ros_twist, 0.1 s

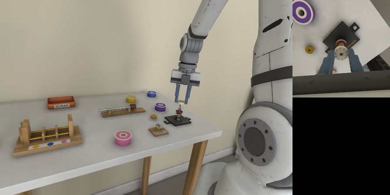R 326 -343 97, 0 0 -100, -95 -30 0, 29. Base. Camera 150 290 324, 45 -83 -34, -86 -50 9

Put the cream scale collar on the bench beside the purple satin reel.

twist: {linear: {x: 0.023, y: -0.060, z: 0.007}, angular: {x: 0.01, y: 0.01, z: -0.09}}
gripper: {position: 0.023}
cmd_vel: {linear: {x: 0.000, y: 0.000}, angular: {z: 0.00}}
